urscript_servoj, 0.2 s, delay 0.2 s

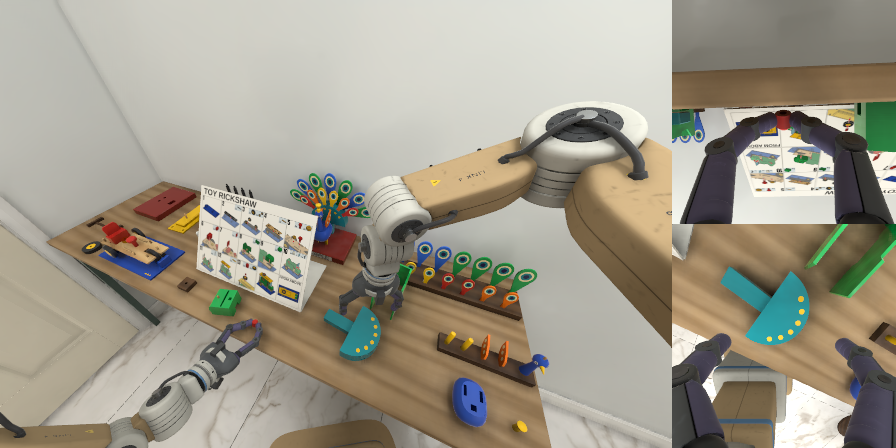R joints 103 10 -113 107 -67 2 -82, 355 -120 917, 6 0 -100, -4 -100 0, 104, tips 0 -61 146, 0 60 147. L joints 40 40 -118 87 52 -16 -31, 418 187 778, 80 -46 -38, 50 87 0, 10, tips 0 13 146, 0 -14 146. Torso joints 533. Base. Head -7 41. Camera 103 -9 1410, 75 -9 -66, -12 -99 0
servoj([1.8053, 0.1757, -1.9723, 1.8642, -1.1709, 0.0393, -1.4343]) # right
rq_move(46) # right
set_thumb([0.000, -0.061, 0.146]) # right
set_index([0.000, 0.060, 0.147]) # right
servoj([0.6908, 0.7048, -2.0679, 1.5204, 0.9102, -0.2781, -0.5347]) # left
rq_move(235) # left
set_thumb([0.000, 0.013, 0.146]) # left
set_index([0.000, -0.014, 0.146]) # left
set_torso([0.533])
set_base([0.000, 0.000, 0.0000])
set_head([-0.1251, 0.7154])

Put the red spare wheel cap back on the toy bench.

set_thumb([0.000, -0.060, 0.146]) # right
set_index([0.000, 0.059, 0.147]) # right
servoj([0.6802, 0.6923, -2.0626, 1.4931, 0.9089, -0.2706, -0.5249]) # left
rq_move(255) # left
set_thumb([0.000, 0.005, 0.143]) # left
set_index([0.000, 0.000, 0.141]) # left
set_head([-0.1268, 0.7156])
